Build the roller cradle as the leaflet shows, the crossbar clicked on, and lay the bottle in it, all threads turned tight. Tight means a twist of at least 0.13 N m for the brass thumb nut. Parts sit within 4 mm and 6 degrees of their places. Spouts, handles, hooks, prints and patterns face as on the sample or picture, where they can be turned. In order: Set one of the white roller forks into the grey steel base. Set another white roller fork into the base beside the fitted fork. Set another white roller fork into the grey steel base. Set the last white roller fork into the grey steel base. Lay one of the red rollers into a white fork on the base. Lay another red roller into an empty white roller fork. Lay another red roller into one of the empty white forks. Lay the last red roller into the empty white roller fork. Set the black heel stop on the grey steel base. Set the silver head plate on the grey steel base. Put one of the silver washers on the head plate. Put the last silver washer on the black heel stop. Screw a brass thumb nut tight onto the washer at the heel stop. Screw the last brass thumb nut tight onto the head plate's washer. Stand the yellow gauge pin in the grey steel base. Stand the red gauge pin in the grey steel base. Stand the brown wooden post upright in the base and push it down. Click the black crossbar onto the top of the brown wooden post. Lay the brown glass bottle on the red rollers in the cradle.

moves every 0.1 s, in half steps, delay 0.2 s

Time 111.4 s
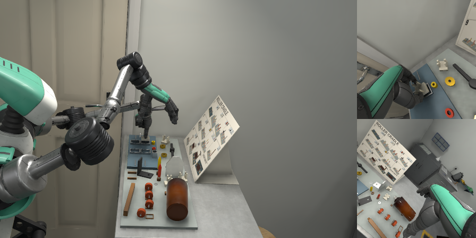C521 R491612541500600500597500526096t515488623i521606624m504606625r487607622l472604602e453599458 L477677655501600500512500401014t515473624i515434625m506455562r490458556l478459551e399655630

hold
hold
L502506501499502502500
L502512501499504502500
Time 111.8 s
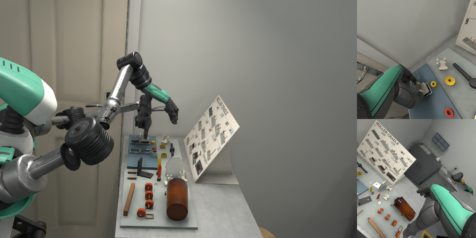C521 R491612541500600500597500526096t515488623i521606624m504606625r487607622l472604602e453599458 L477677655501600501511500401014t515473624i515434625m506455562r490458556l478459551e399655630

L500516500
L500514500
L498514499
L498514499
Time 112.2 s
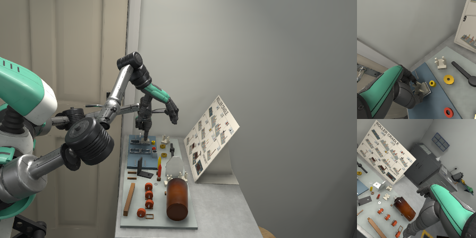C521 R491612541500600500597500526096t515488623i521606624m504606625r487607622l472604602e453599458 L477680655500600500510500400014t515473624i515434625m506455562r490458556l478459551e398656630

L500510500
hold
hold
hold
